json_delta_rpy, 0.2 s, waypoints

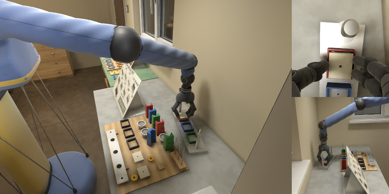R 947 -315 798, 1 3 -100, 97 -23 0, 44, tips 0 -34 177, 15 33 178, -15 33 178. Base. Camera 462 -1011 1471, 27 79 -54, 94 -34 -4

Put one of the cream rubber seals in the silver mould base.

{"arm": {"position": {"x": 0.2, "y": -0.7, "z": -0.3}, "rotation": {"roll": -0.8, "pitch": 0.2, "yaw": 0.0}, "grip": 0.33, "thumb": {"thumb_x": 0.0, "thumb_y": -3.3, "thumb_z": 0.1}, "index": {"index_x": 0.0, "index_y": 3.7, "index_z": 0.0}, "middle": {"middle_x": 0.0, "middle_y": 3.6, "middle_z": -0.1}}, "base": {"forward": 0.0, "left": 0.3, "turn_left": 0.0}}
